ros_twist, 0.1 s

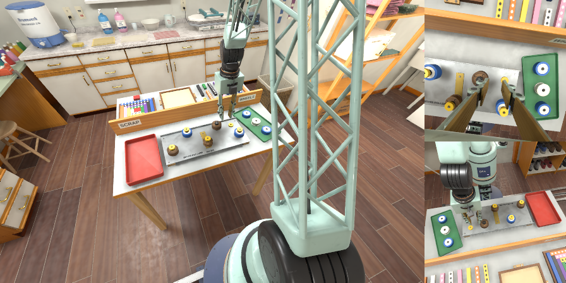R 705 -130 101, 1 0 -100, 0 -100 0, 40. Camera 52 184 707, 61 -22 -76, -33 -94 0

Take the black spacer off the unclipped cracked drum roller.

twist: {linear: {x: 0.003, y: 0.154, z: -0.063}, angular: {x: 0.00, y: 0.00, z: 0.00}}
gripper: {position: 0.040}
